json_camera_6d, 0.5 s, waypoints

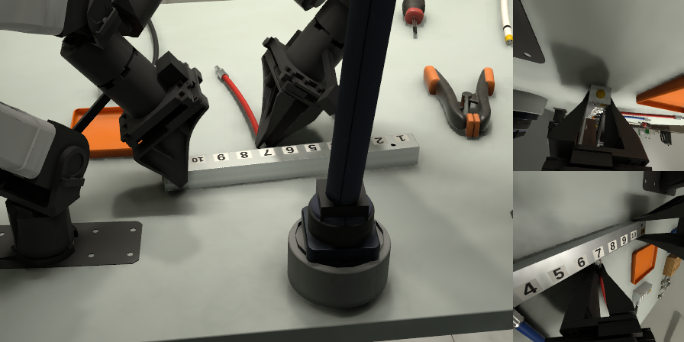R 12 -35 1019, -59 71 37, -78 -41 -47, 10. L -92 -1 978, 62 57 54, -17 -57 81, 30. Camera 578, -1 -82 -58
{"right": {"position": [0.012, -0.035, 1.019], "rotation": [0.178, 0.571, -0.802, -0.784, -0.410, -0.466], "gripper": 0.010}, "left": {"position": [-0.092, -0.001, 0.978], "rotation": [-0.766, 0.591, 0.253, -0.171, -0.567, 0.806], "gripper": 0.030}}

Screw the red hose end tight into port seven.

{"right": {"position": [0.006, -0.036, 1.017], "rotation": [0.180, 0.572, -0.801, -0.972, 0.230, -0.054], "gripper": 0.000}, "left": {"position": [-0.092, -0.001, 0.978], "rotation": [-0.765, 0.592, 0.252, -0.172, -0.566, 0.806], "gripper": 0.020}}
